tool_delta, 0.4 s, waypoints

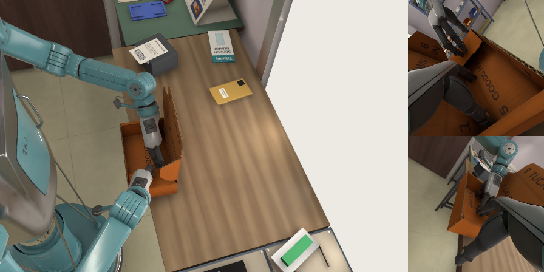R -106 1024 451, 5 99 10, 16 -11 98, 96, tips 15 -12 123, 21 105 124, 4 108 125. L -82 1069 613, 15 99 1, -25 3 97, 96, tips 12 11 123, 20 -100 126, 4 -101 125. Base. Camera 1883, 5 84 53, 100 -6 0

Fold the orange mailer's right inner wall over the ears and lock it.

R479504504508497465500t499500500i500500500m500499501 L504502510498502500485t503494502i501502501m501500501 B500500500
